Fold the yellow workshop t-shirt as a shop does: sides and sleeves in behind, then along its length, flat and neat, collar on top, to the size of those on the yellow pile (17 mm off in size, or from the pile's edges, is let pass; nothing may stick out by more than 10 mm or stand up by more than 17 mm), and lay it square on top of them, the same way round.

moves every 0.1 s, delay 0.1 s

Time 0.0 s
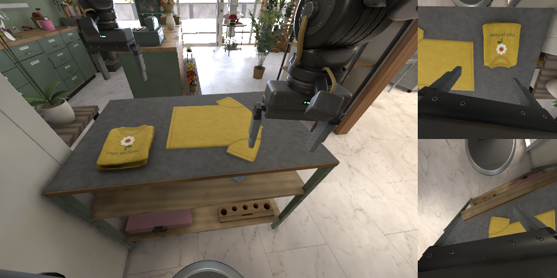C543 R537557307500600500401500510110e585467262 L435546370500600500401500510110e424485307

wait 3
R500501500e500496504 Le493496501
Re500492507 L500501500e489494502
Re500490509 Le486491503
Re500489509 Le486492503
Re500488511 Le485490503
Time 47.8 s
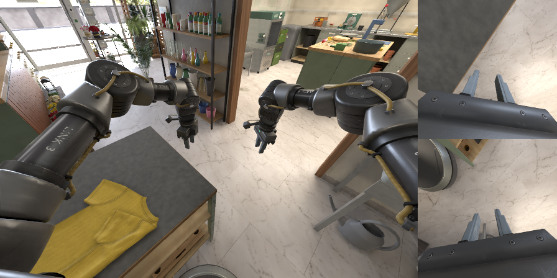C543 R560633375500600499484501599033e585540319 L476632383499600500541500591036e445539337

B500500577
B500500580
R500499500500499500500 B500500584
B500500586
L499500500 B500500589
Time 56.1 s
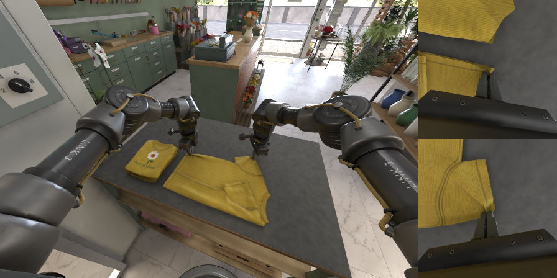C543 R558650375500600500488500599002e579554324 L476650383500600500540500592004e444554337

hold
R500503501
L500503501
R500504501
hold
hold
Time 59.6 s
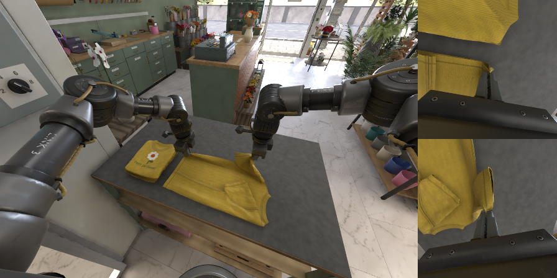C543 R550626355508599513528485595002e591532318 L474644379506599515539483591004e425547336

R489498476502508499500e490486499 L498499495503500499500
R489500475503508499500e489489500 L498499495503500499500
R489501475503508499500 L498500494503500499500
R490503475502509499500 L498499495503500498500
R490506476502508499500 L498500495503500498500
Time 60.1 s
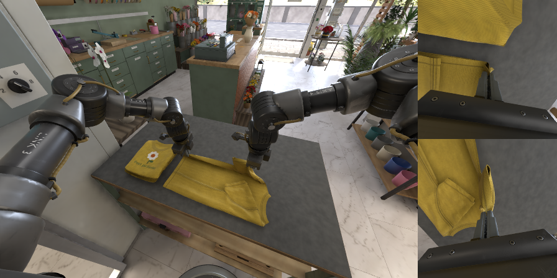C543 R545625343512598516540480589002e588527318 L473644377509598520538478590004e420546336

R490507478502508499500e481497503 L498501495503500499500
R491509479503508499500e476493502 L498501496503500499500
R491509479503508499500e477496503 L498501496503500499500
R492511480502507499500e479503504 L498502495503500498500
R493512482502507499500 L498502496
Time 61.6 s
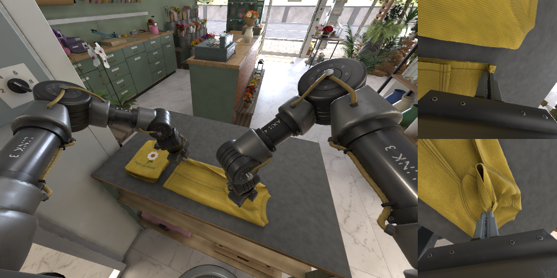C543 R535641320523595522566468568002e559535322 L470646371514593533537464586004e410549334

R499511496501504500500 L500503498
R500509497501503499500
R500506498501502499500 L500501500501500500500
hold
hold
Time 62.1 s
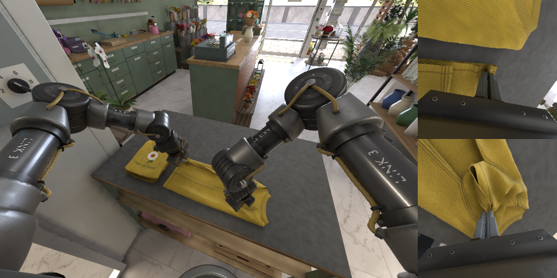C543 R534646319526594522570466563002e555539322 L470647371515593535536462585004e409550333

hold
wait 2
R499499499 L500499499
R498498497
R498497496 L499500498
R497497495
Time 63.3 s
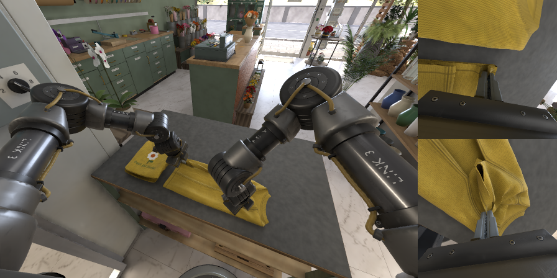C543 R532645316526594522570466562002e552538322 L470647369515592535536462585004e408550333

R497501494 L499500498
R497502495
R498502496 L499500498
hold
R499500499
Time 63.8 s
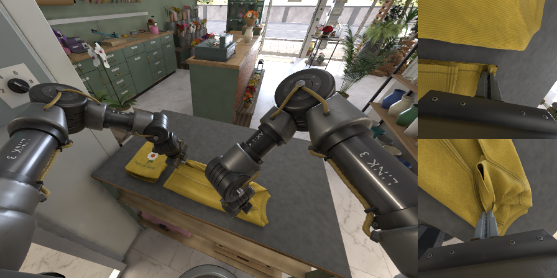C543 R531646313526594522570466563002e550539322 L469647369515592535536462585004e408550333

hold
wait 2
R503493505497500499500 L501499501498500501500
R505487510493499497500 L501497502497500501500
R507484514491499496500 L501496502496500501500
R507485515490499496500 L501497502496500502500
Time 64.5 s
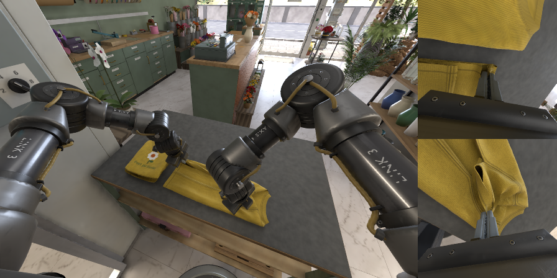C543 R532642316528594517569468565002e552537322 L469647369514594532537465586004e409549333

R506485514491499496500 L501498502496500502500
R506485514491498496500 L501498502496500502500
R507485514491498496500 L501498502496500501500
R507485514491498495500 L501497502496500501500
R506486513491499495500 L501497503497500502500
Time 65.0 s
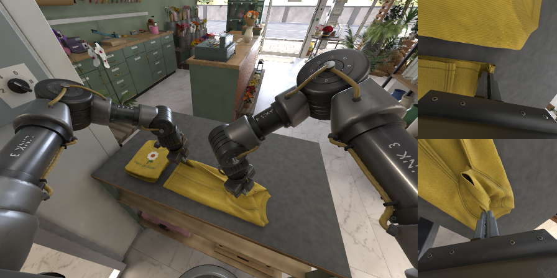C543 R535635323534594503565474571002e557531321 L470646370512596526538472588004e412548334

R506487514491499495500 L501497503497500502500
R506487514491499496500 L501498503496500502500
R506487514491498496500 L501498502496499502500
R506487514492496497500 L501498502496500502500
R507487514494494498500 L502498502496500502500e512495502
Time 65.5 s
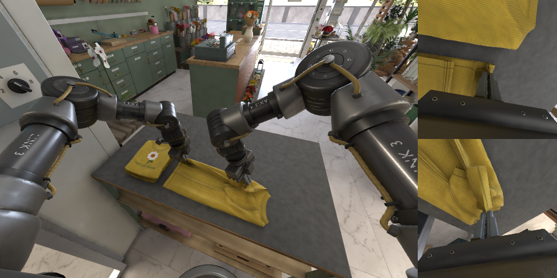C543 R538629329541591489562481577002e555528320 L470645371508598520538479590004e415547335

R507488513495494500500 L501498503495500502500
R506489513495494500500 L502497503495500502500
R506489514494494500500 L502498503495500502500
R506488514494493500500 L501499503495500502500
R506489513494493500500 L500499503495500502500
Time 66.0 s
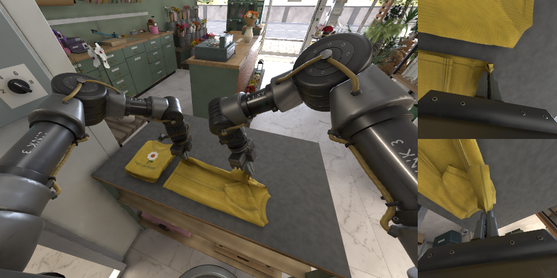C543 R541623336543589485553489584002e553525319 L471644373505599512539487591004e421545336

R506489513495493500500 L501498503495500502500
R506490513495494499500 L501498503496500502500
R506489514495494499500 L502498503496500502500
R506490514494494499500 L501499503495500502500
R505491513495494500500 L502499503495500502500
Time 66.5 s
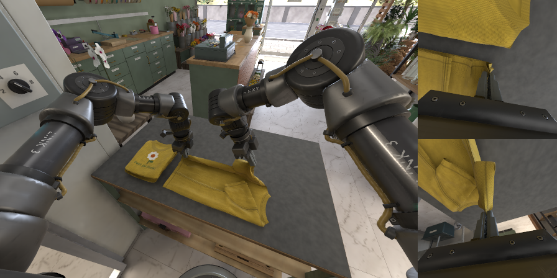C543 R544618343545587482543496590002e549523318 L471643374502600504539496592004e427545337

R503494508497496500500 L501499502
L501499500499500501500
hold
hold
hold
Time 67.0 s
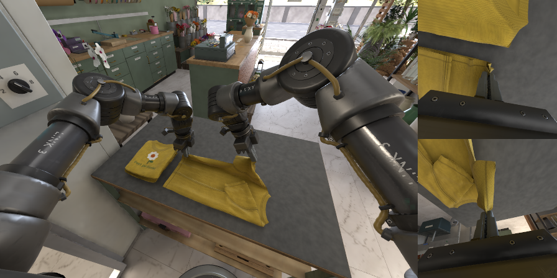C543 R545616346546586480539500592002e546523317 L472643375500600500539499592004e431546337

hold
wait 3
R499502497501501500500 L499500499502500499500
R498503494502502500500 L499500499503500499500
R496504492503503499500 L499500498504500498500
R496504492503504499500 L500500498505500498500
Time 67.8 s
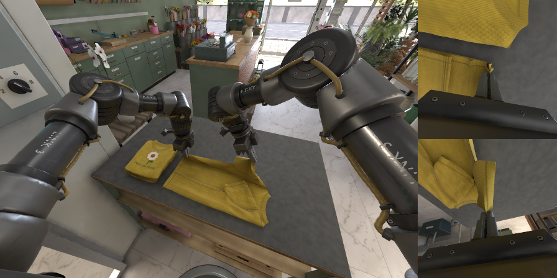C543 R545616344546587481541499591002e547523317 L471643375501600502539497592004e429545337

R496505492503504499500 L499501498505500498500
R496505492503504499500 L499501498505500498500
R496505492503503499500 L499501497504500498500
R496505491503503499500 L500500497505500498500
R496505491504504500500 L500500498504500498500
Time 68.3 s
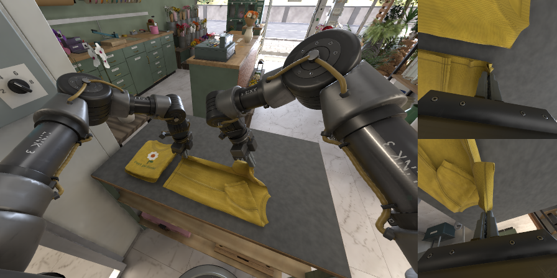C543 R543619341546587483546493589002e548523318 L471643374505599510539489592004e423545336

R495506491505504501500 L499500498504500498500
R496507491505504501500e506498500 L499501498503500498500
R496508491505504501500 L499501498503500499500
R496508491505505501500 L499501498503500499500
R496508491505505501500 L499501498503500499500
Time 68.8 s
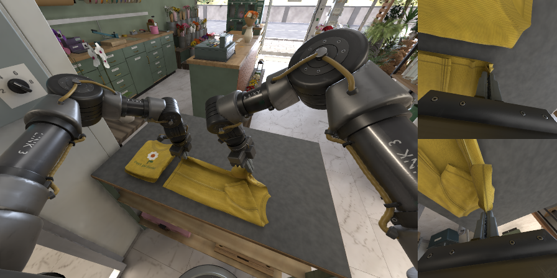C543 R541622336545588486552487585002e550523318 L471643373507598517538482591004e419546335

R496508491505504501500 L499501498503500499500
R496509491505504501500 L499501498503500498500
R496510491505504501500 L499501498503500498500
R496510491504504501500 L499502498503500498500
R496510491505504501500 L500502498503500499500
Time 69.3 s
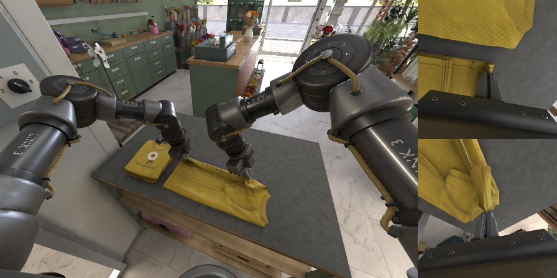C543 R539626332543590491558481579002e553525319 L470644372510597522538476590004e415546335

R496511491505504501500 L500502498503500499500
R496512490505504500500 L500501498503500499500
R496511491504504500500 L499501498503500499500
R497506494503503500500 L499501499502500499500
hold
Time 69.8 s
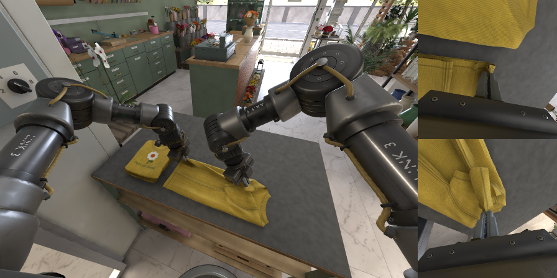C543 R537632328542591495563475573002e553529320 L470645371512596526537471588004e412547334

hold
hold
R500500500
hold
R500501499
R499503497502500501500 L500500499501500500500
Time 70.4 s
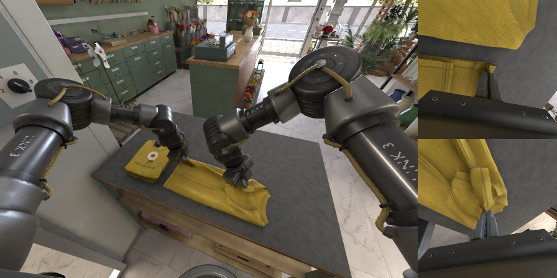C543 R536632327541591496564474572002e553529320 L470645371512596527537470588004e412548334

R498506494503501503500 L500501499
R496508492504502503500 L499501498502500500500
R497508492504502503500 L499501498502500499500
R496508492505502503500 L499501498
R497508492505502503500 L499502498501500499500
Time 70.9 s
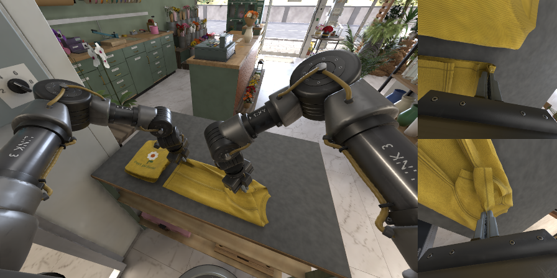C543 R535635324538593500567473569002e554531321 L470646370513595529537468587004e411548334

R496509492504502503500 Le500499500
R497509492504502503500 L500502499502500499500
R496508492504502503500 L500501499
R497508491505502503500 L499502498502500499500
R496508492505502503500 L499501498
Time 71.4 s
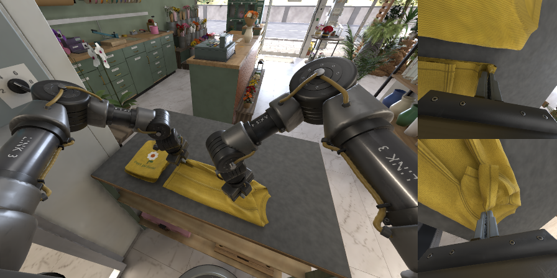C543 R533640320533594506570471565002e555534322 L470646370514594531536466587004e410548334

R497509492504502503500 L499501498502500500500
R497508492504502503500 L500501498
R497508492504502503500 L500502499502500499500
R496508492505501503500 L499502499
R497508492504501503500 L499502498
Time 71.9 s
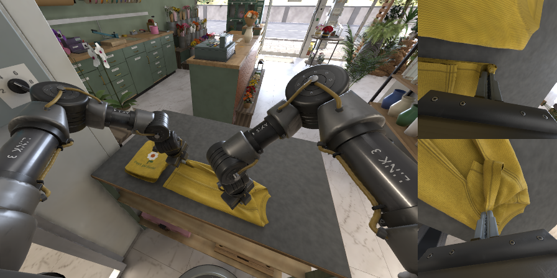C543 R532644316529595512574470560002e555537322 L469647369515593534536463586004e408549333

R498505495503501502500 L499501499501500500500
hold
R500500500
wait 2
R500500500
hold
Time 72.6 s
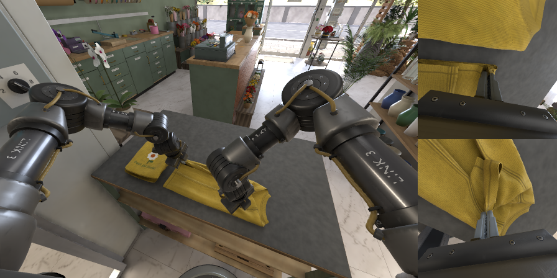C543 R531645315527595515575470559002e554539322 L469647369515593535536462585004e408550333

R500501500500500500522 L501500500500500500520
hold
R500501499 L500500500
R500501499 L499500499
R500501499499500501500 L499500498498500501500
R499501498497500505500 L499500498494500502500
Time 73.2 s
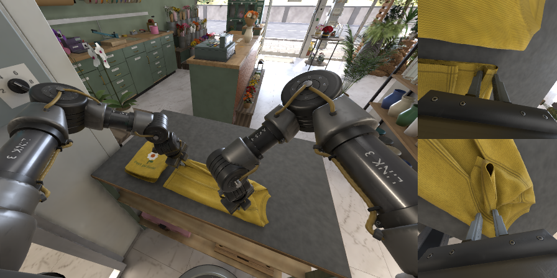C543 R531646314526595515575470559024e554540322 L469647369515593535536462585024e408550333

R498501497496500508500 L499500497490500504500
R497501496496500510500 L499500496489500505500
R496500495496501510500 L499500495489500505500
R496500494495501510500 L498500494489500505500
R495500494496500508500 L498500493490500504500
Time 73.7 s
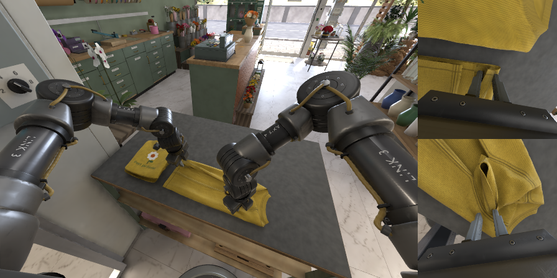C543 R530646313515598510578482560024e564541323 L468648367509597521538477590024e412548334

R495500494497500505500 L497500493493500503500
R495500493498500503500 L497500493496500502500
R494500492498500502500 L496500493497500501500
R494500492498500502500 L496500492497500501500e502495500
R494500491498500502500 L496500492497500501500e502497500
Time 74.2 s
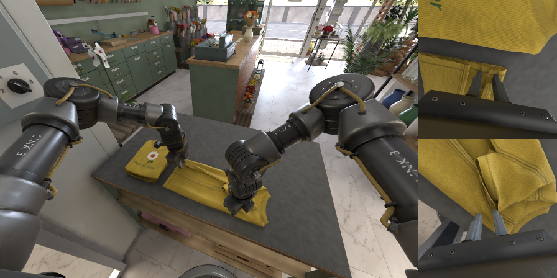C543 R527646310506600504580492560024e570542323 L467648364505599510539489592024e416547335

R494500491499500502500 L497500491497500501500
R494501491499500502500 L497501491497500501500
R493500492499500502500 L496500491497500502500
R494500492498500502500 L497500492497500502500
R495500493498500502500e499499500 L498500493497500501500
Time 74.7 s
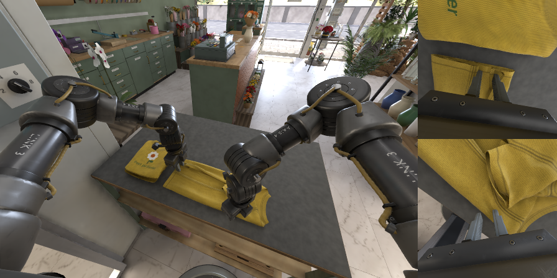C543 R524647306503600502580497560024e569543323 L465648360503600505539494592024e416546335

R497500494498500502500 L498500494496500501500
R497498495 L497498495
R497496495499500501500 L498495496
R497492496 L499490497
R497487497 L499485497
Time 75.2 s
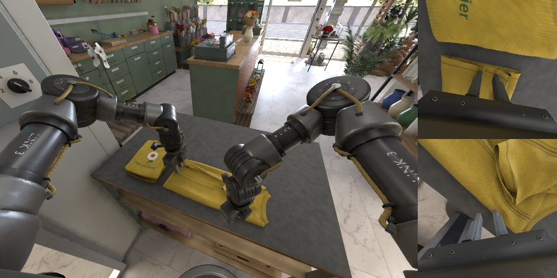C543 R522646303500600500580500561024e569543323 L464647357501600500539499592024e416546335

R498483497 L499480498
R498481497 L499478498
R499484498 L500481499
hold
L500497500
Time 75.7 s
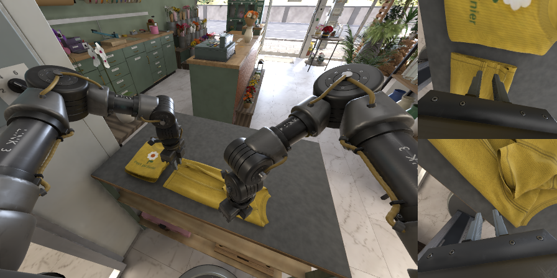C543 R521638301500600499580501560024e568536323 L464638356501600501539499592024e414540334

hold
hold
R506499506500505500496 L502500501500508500496
R512499512500511500500 L505499503500516500500
R517499517500514500500 L507499505500521501500e513494502
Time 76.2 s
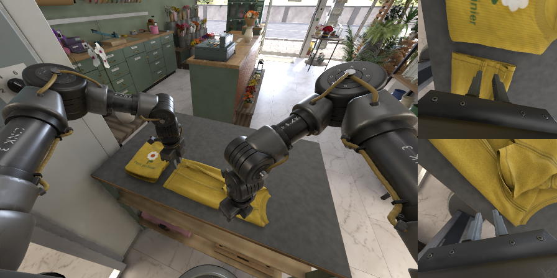C543 R522638302500600499581501559024e570536322 L464637356501600500541499591024e414539334

R518500517500514500496 L508499506500521501496e514494502
R517499517500514500500 L508499506500521500500e511493501
R516499516500514500496 L506499505500521499496
R515498516501514500500 L506499505500521500500
R516499516501514500497 L506500505500521500497
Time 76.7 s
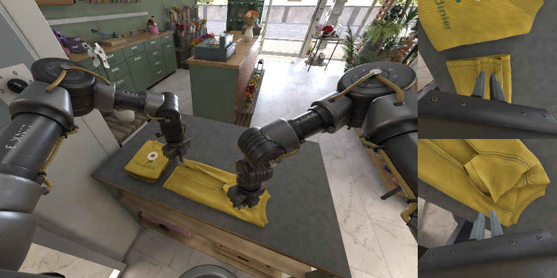C543 R530637310500600499592501538013e581536321 L467637359501600500571500571012e419537334

R517499517500514500500 L507500505500521500500
R517500516500514500497 L507499505500521500497
R516499517500514500500 L507498506500521500500
R516499516500513500497e514497495 L507499505500520500500
R517499517500514500500 L507499505500520500500
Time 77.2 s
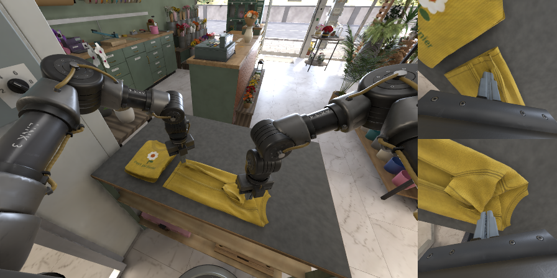C543 R538637318499600500599501515002e590536319 L470637361500600499591500541000e424536335

R517499516500514500500 L507499505500521500500
R516499516500514500500 L507499505500521500500e507502501
R516499516500514500500 L507500505501521500500e506503501
R516499517500514500500 L506500505500521500500
R516499517500514500500 L506499506500521500500
